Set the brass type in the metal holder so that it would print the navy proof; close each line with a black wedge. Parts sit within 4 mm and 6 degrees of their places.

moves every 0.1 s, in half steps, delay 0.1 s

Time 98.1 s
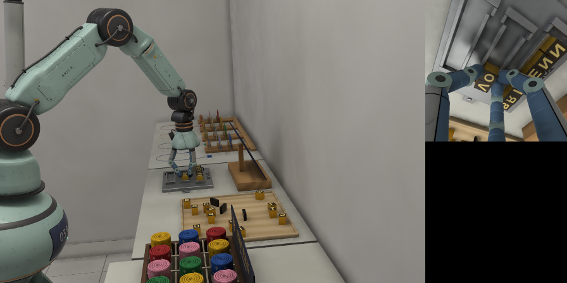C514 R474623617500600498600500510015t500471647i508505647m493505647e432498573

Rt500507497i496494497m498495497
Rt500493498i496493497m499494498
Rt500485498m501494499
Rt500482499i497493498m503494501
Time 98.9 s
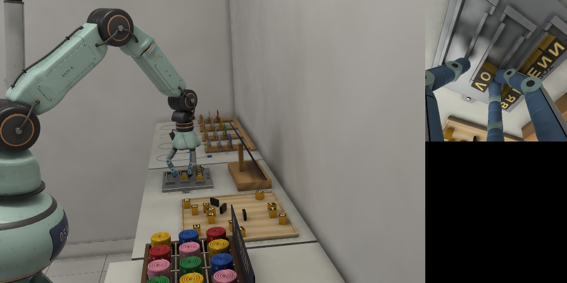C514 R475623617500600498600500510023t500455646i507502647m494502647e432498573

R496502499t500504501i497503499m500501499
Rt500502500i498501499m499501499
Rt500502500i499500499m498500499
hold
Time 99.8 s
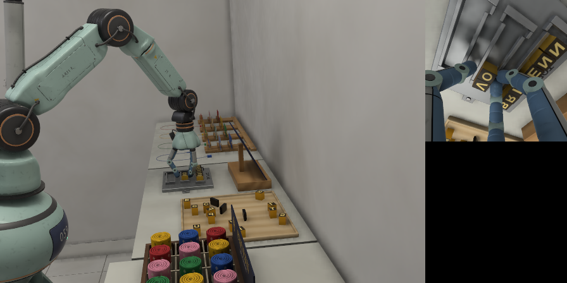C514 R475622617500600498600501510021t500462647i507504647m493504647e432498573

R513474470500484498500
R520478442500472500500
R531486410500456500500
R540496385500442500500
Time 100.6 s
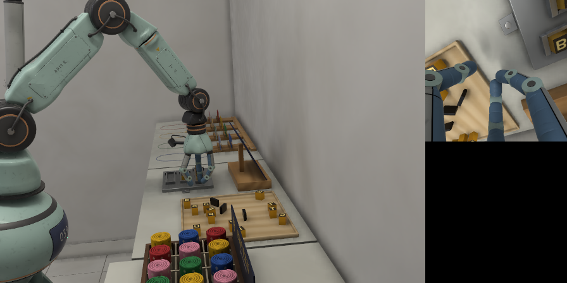C514 R489618578501600500571500570021t500462647i507504647m492504647e437490552

R544502373498436500500
R544500372498434500500
R544500373498434500500
R543500375498436500500
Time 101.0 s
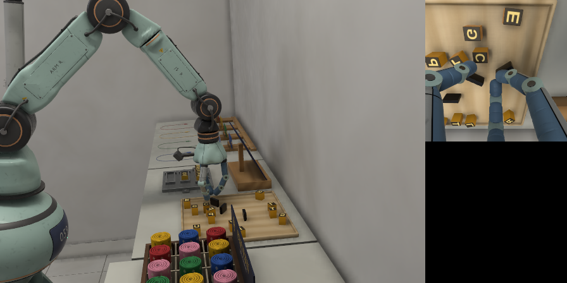C514 R498618550501600500531500595021t500462647i507504647m492504647e441490539

R544500373498436500500
R543500375498436500500
R542504381498438500500
R539506391498442500500
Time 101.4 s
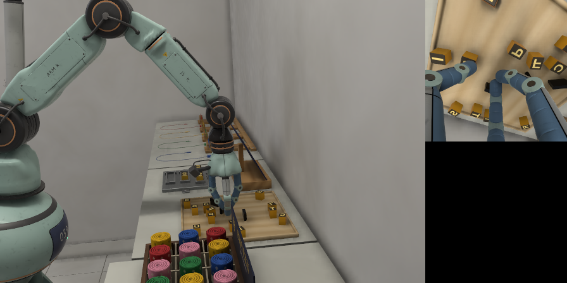C514 R508618523500600500484500599021t500462647i507504647m492504647e445494526

R527508421498460500500
R516510456498476500500
R505508483
hold
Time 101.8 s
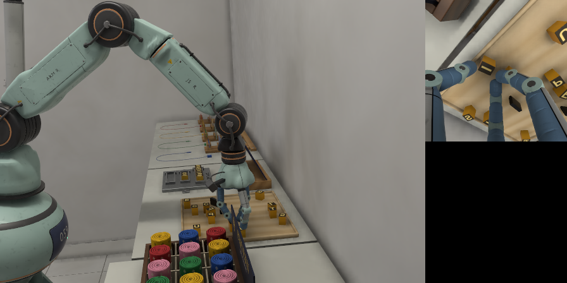C514 R512620512500600500464500593021t500462647i507504647m492504647e448498520

hold
R500498502500500500500
hold
R502502500
R500508500
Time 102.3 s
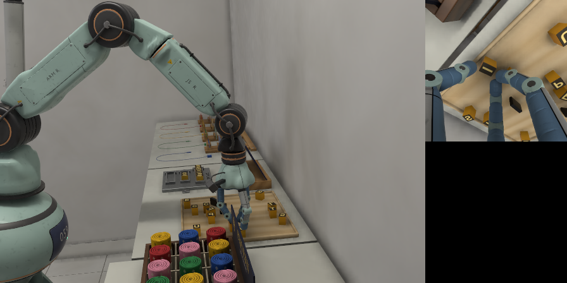C514 R512620512500600500464500593021t500462647i507504647m492504647e448498520

R500514502500498500500
R500520502
R500522500
R500516500
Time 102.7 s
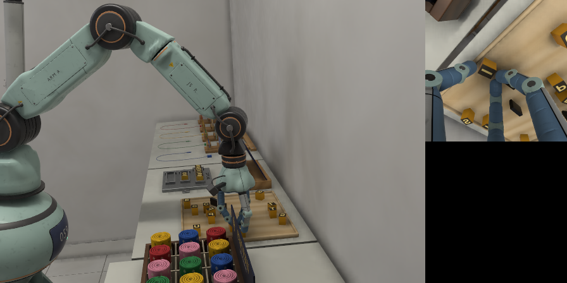C514 R512623512500600500463500593021t500462647i507504647m492504647e450500520

R500508500
R500504500
hold
hold
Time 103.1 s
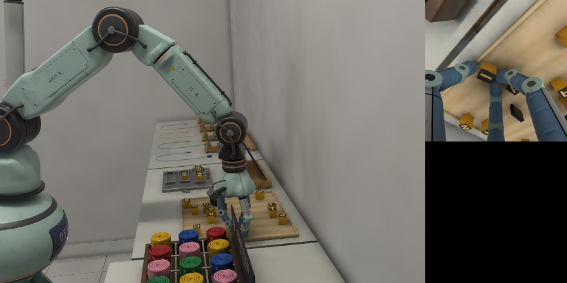C514 R512625512500600500463500593021t500462647i507504647m492504647e450501520

hold
Rt500511500
hold
Rt500509500
Rt500509499
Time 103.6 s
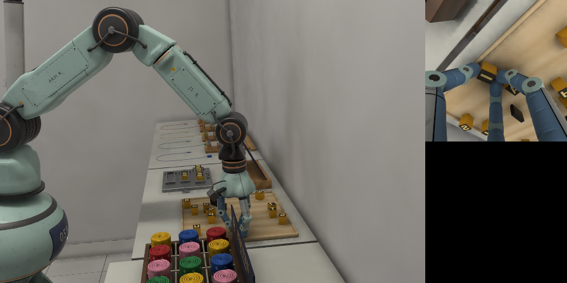C514 R512625512500600500463500593016t500469647i507504647m492504647e450501520

Rt500513498i499499499m501499499
Rt500515497i499498498m502498499
Rt500516495i499496497m503496498
Rt500515494i499493496m503493497
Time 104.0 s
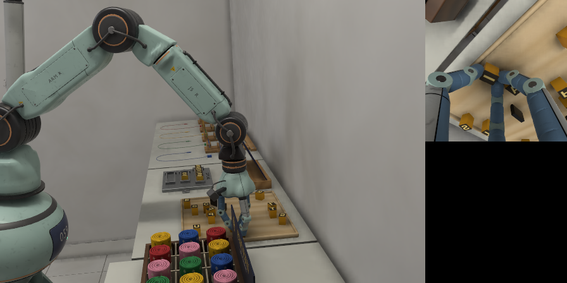C514 R512625512500600500463500593015t500474648i508508647m493508647e450501520

Rt500513493i498490496m503489496
hold
hold
hold
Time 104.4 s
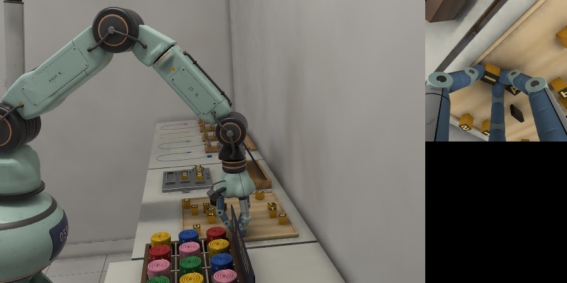C514 R512625512500600500463500593015t500474647i508507646m493507647e450501520

R500488500
R500474502
R496458512500506500500
R489450529500514500500
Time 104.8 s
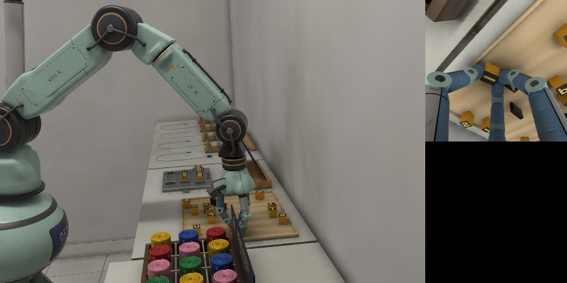C514 R512621512500600500464500593015t500474646i508506646m493507647e448498521

R477466563500530500500
R466486596500548500500
R460498617500558500500
R459500621502560500500
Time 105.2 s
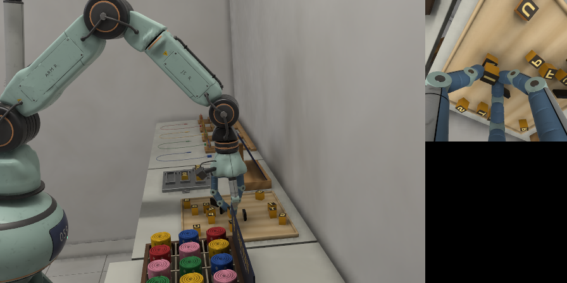C514 R506615528501600500490500599015t500474646i508506646m493507647e443491530

R457500625502562500500
R457500623502560500500
R459500623500560500500
R459498623500562500500
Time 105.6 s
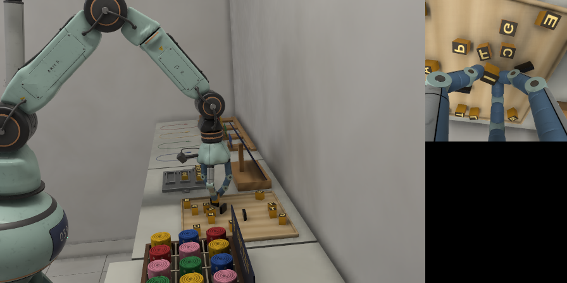C514 R497616555501600499534500594015t500474646i508506646m493507647e438489542

R457498623502562500500
R457500625502562500500
R457500625502564500500
R457500625500564500500
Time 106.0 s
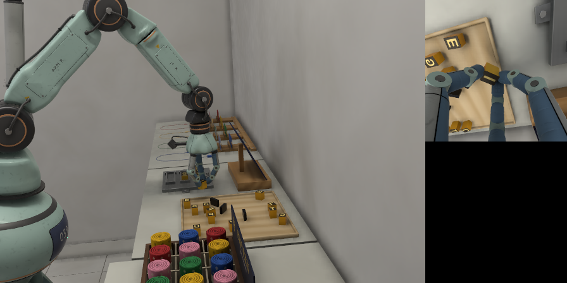C514 R488615581501600498572501569015t500474646i508506646m493507647e434489555

R457500625500562500500
R459500621502560500500
R460500617502560500500
R464502605500554500500
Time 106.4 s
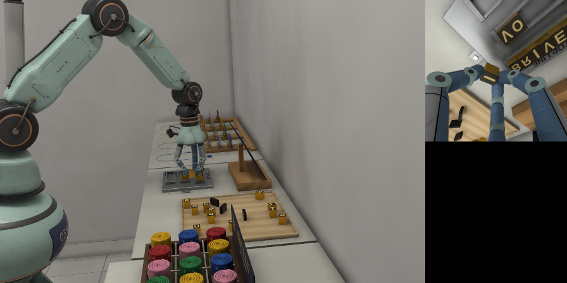C514 R479615608501600497595500530015t500474646i508506646m493507647e431493568

R473502577500538500500
R485502542502522500500
R495500515
hold
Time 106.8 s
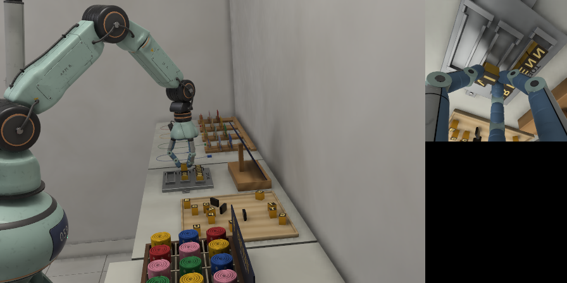C514 R473616622500600497600500506015t500474646i508506646m493507647e429496574

R500500500
hold
R500502500
R502510498
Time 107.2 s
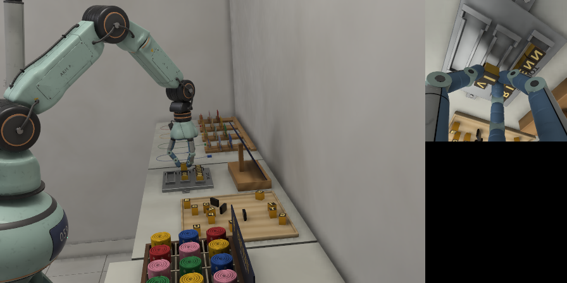C514 R474616622500600497600500506015t500474646i508506646m493507647e429496574

R502518498
R500522500
R500520500
R500518500
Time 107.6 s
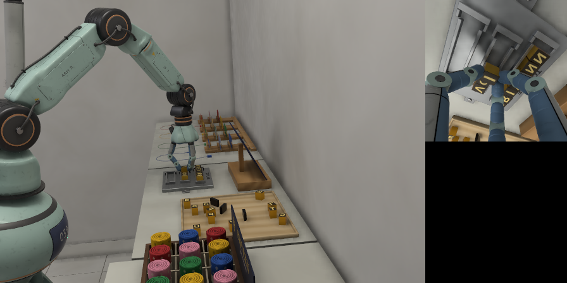C514 R474620622500600497600500506015t500474646i508506646m493507647e431499576

R500516500
R500514500
R500510498
R501504496
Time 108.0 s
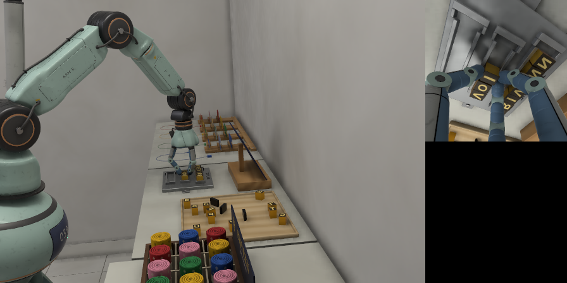C514 R474623622500600497600500506015t500474646i508506646m493506647e432500576

R501502494
Rt500500501i498496500m499496500
Ri497495500m498494500
Ri494493499m498492500
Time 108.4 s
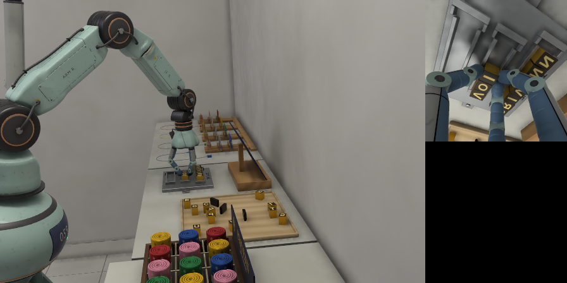C514 R474623621500600498600500506016t500471648i508505647m493505647e432500576

Rt500505498i494492499m499491499
Rt500508497m500491499
R496504497t500494498i496493497m501492497
Rt500487498i498494496m503493496
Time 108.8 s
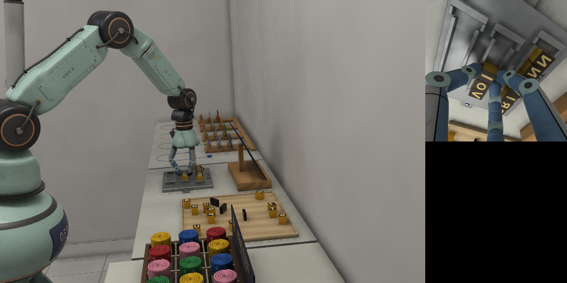C514 R474623622501600498600500506015t500469648i506503648m492503648e432500576

Rt500484498i503497498m504494495
Rt500487500i506501499m504497495
Rt500499501i506503499m504499496
Rt500505501i504504499m503500498
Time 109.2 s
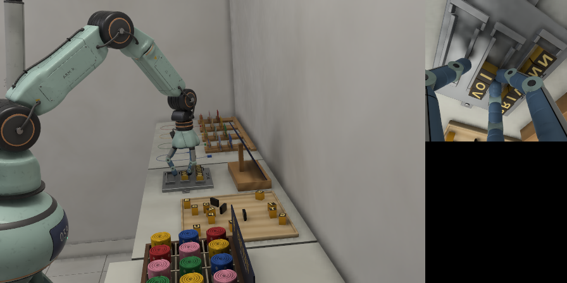C514 R474623621500600498600500506026t500453647i510503646m495503644e432500576

Rt500507501i500504500m501501501
Rt500509501i496503501m500500503
Rt500513501i496500501m500497502
Rt500516500i497497500m499494502
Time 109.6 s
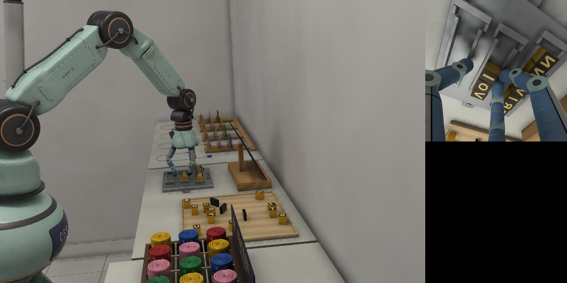C514 R474623621500600497600500506026t500458649i509508647m495506647e432500576

Rt500518499m497492502
R500504500t500502499m495492500
Rt500491499m494493499
Rt500485499m491494499
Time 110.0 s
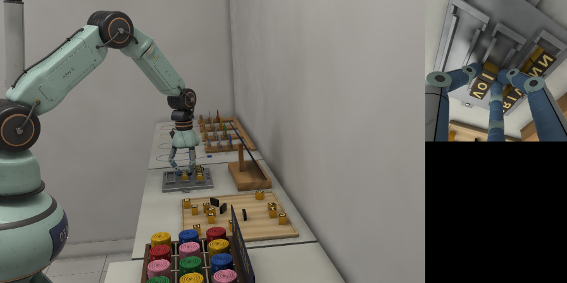C514 R474623621500600498600500506017t500467648i508505647m494503647e432500576

Rt500484499m490495499
Rt500493500i498499500m491496499
Rt500498501m494497499
Rt500500502i498499501m500499499
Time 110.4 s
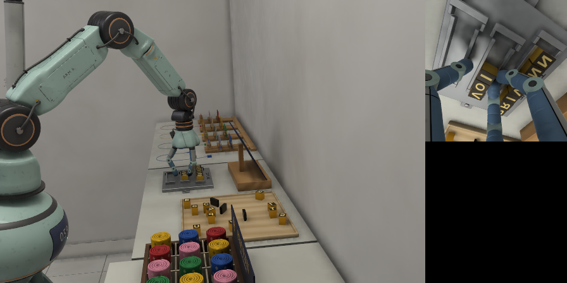C514 R474623622500600498600500506027t500457647i507504647m487503646e432500576

Rt500500502m506500500
Rm511501500
Rt500498501m512503500
R496504497498500500500t500497500i501498498m512503499
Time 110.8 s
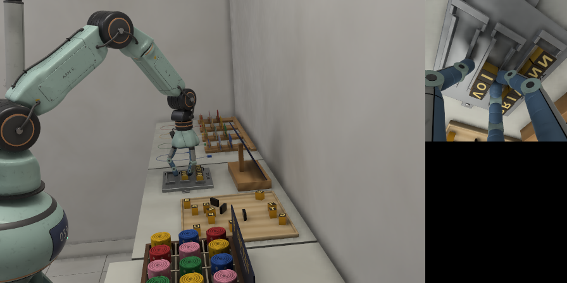C514 R474623621500600498600500506022t500459649i506504648m493505648e432500576

Rt500495499i502498498m504499499
Rt500497499i500500499m498498499
Rt500496498m494497498
R498504502t500495499m491497499
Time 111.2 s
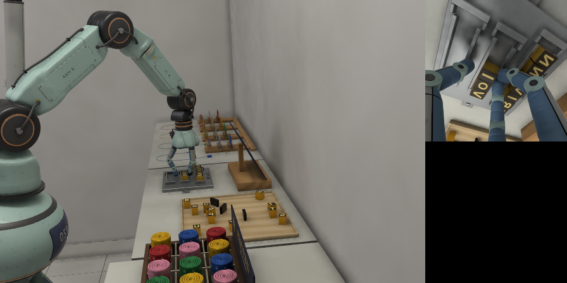C514 R474623621501600497600500506024t500458647i509504647m494505647e432500576

Ri497499500m496497499
Rt500499501i497499500
Rt500502501i497498500m502496500
R502502498m504496500
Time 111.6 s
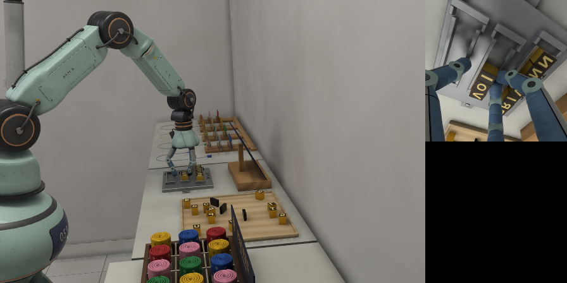C514 R474623622501600497600500506026t500454648i506504647m491504646e432500576

R507500497t500503501i499498500m507495500
R507492497t500506500i501498498m508496499
R505482497t500507500i501500499m506498499
R515474484t500504499i500501499m501501498
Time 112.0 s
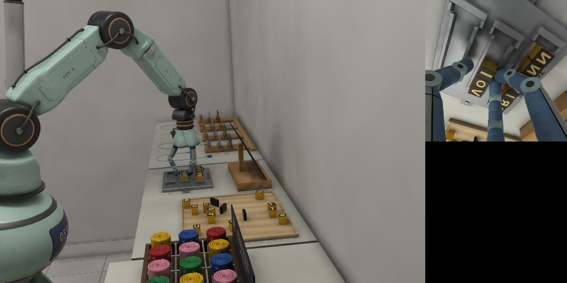C514 R475621621500600497600500506020t500459648i508502647m495501648e432500575

R528476464500496500500t500501499m499502499
R547484439500494500500i498501500m498502499
R561494417500492500500
R566500408502490500500
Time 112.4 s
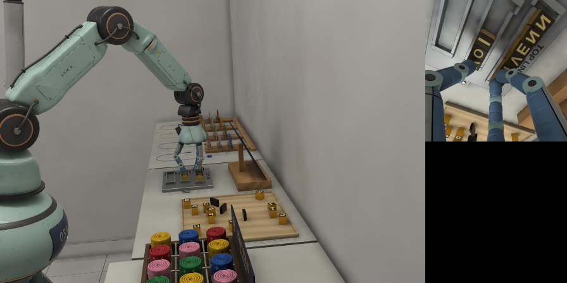C514 R486618606500600498599500511022t500460647i508504647m493503647e435497568

R567500406502490500500
R563500405500490500500
R565500405500490500500
R567500406500490500500
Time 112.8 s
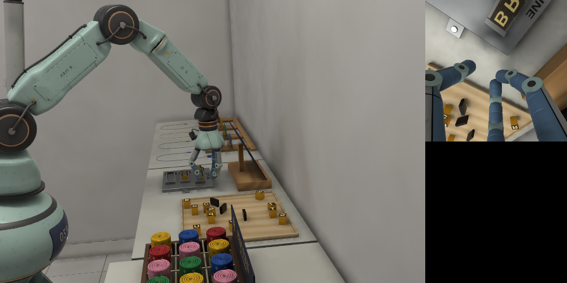C514 R499618588500600499598500518022t500460647i508504647m493504647e441498557

R567500406500490500500
R572500407500490498500
R578500408500490498500
R585500407500490500500
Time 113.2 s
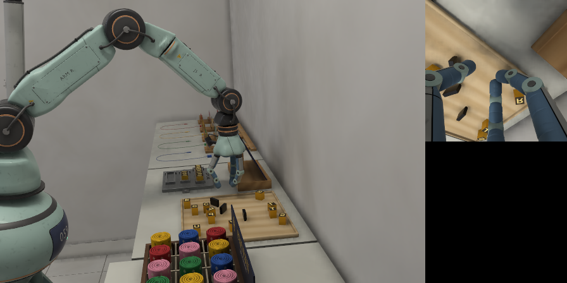C514 R515618568500600500597500525022t500460647i508504647m493504647e448502547

R593502408500490500500
R597504415500490498500
R592508424500490498500
R568510447
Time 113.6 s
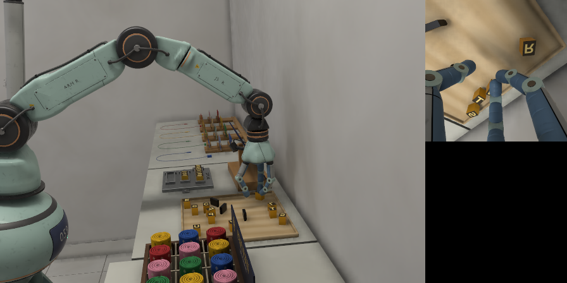C514 R535618549499600501594500533022t500460647i508504647m493504647e458516538

R539510474
R516504490498498498500
hold
hold
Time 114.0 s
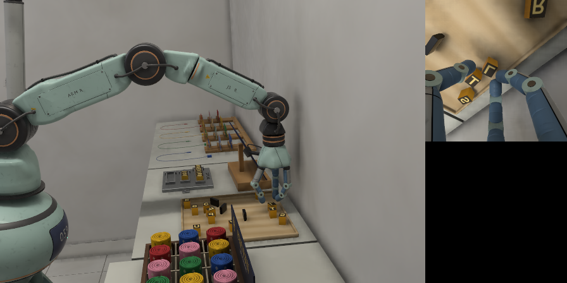C514 R540620545500600500594500534022t500460647i508504647m493504647e461522536

hold
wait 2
Rt500506499
hold
hold
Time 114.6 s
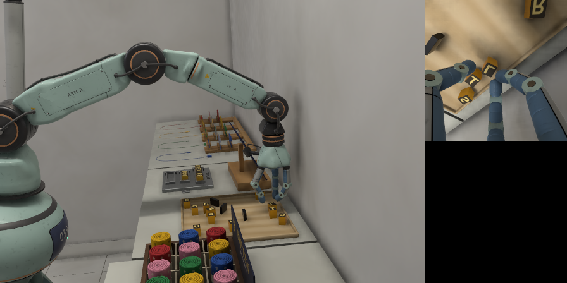C514 R540620545500600500594500534020t500463647i508504647m493504647e460522537

hold
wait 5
R502508500
R502518498
R502522498
